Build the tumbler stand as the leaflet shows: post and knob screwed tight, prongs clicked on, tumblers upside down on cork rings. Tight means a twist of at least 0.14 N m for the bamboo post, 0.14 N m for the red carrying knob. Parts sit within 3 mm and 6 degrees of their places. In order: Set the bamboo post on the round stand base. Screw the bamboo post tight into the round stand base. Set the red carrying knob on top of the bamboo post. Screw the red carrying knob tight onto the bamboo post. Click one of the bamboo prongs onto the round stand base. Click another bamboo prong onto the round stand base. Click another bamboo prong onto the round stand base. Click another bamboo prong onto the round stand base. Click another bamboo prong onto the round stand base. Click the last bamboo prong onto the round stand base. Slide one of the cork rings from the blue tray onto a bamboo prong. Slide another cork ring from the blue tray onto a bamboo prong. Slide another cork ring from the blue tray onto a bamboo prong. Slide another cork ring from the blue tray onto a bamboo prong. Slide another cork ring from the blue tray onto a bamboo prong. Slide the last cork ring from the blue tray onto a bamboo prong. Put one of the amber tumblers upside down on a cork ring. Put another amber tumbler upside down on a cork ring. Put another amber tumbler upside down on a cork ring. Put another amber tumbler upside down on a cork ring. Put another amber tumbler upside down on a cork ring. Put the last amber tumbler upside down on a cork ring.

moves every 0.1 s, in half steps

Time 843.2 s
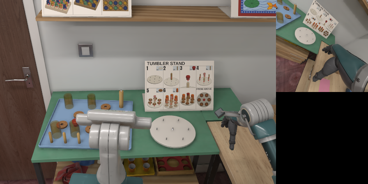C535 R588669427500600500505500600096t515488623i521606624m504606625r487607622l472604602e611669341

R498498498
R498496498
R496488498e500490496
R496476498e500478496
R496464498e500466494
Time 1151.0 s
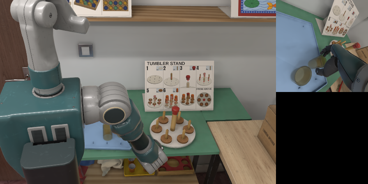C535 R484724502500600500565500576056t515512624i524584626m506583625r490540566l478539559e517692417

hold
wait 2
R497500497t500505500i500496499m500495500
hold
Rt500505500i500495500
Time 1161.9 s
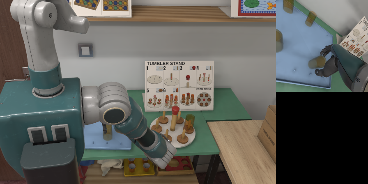C535 R466723497501600499517500598060t515509625i524584625m506584625r490540566l479539560e525687419

hold
hold
R497498497
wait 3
R499500498t500504500i500495500m500495500
R499502498
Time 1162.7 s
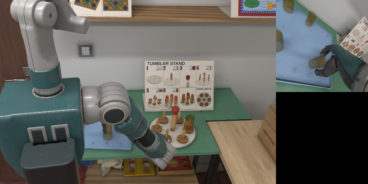C535 R466723497500600500517500599059t516510625i524583625m506583625r490540566l479539560e525687419

Rt499504500i500495500m500495500
Rt499504500i500495500m500495500
Rt500504500i500495500m500495500
Rt500504500i500495500m500495500
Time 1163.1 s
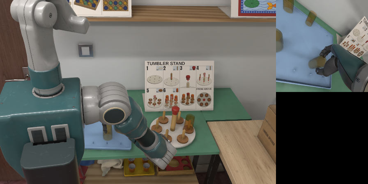C535 R466724497501600500517500599046t515515625i524576625m506576625r490540566l479539560e525687419

Rt500504500i500495500m500495500
Rt500505500i500498500m500495500
Rt500503500m500499500
R499498496t501509498i499496499m500498499r500500498l500500499
R499492496t501515497i499493498m500495498r500500497l500500497
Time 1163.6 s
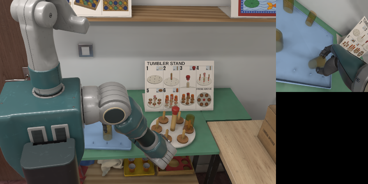C535 R466724497501600500517500599042t515517625i524574626m506574625r490540566l479539560e525687419

R499482496t501516497i499492499m500493498l501500497
R497468499t501516497i499490498m500491498r500500497
R497460499r500500497l501501497
R497462499
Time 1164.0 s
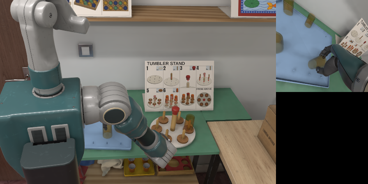C535 R466719497501600500517500599040t515518624i524573625m506573625r490540562l479539556e525686420

R499470498r500500497
R499482498r500500497l500500498
hold
Rr500501497l500500498
